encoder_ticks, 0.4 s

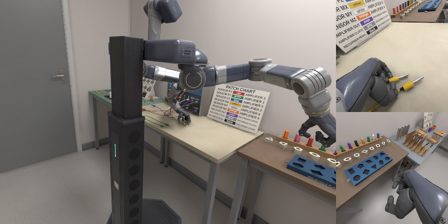R joints 40 100 92 89 -66 -94 -53, 243 -638 248, 30 32 -90, 42 -89 -18, 10, tips 17 29 106, 18 65 108, 6 43 74, -10 40 66, -21 39 59. L joints -32 78 128 88 -44 -86 -107, 437 119 -4, -25 -32 -91, -79 61 0, 1, tips 18 -34 106, 19 -56 107, 7 -44 66, -10 -40 58, -21 -40 53. Torso joints 609. Base. Camera -504 -718 496, 64 70 -30, 75 -66 6
2499,3183,3091,3062,1303,984,1446,10,17,29,106,18,65,108,6,43,74,-10,40,66,-21,39,59,1683,2930,3502,3054,1542,1074,836,1,18,-34,106,19,-56,107,7,-44,66,-10,-40,58,-21,-40,53,609,0,0,2048

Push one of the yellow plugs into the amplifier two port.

2500,3184,3090,3061,1302,982,1446,10,17,29,106,18,65,108,6,43,75,-10,41,65,-22,39,59,1661,3010,3463,3132,1488,1036,854,0,20,-50,98,22,-40,98,7,-45,62,-10,-41,56,-21,-41,51,608,0,0,2048
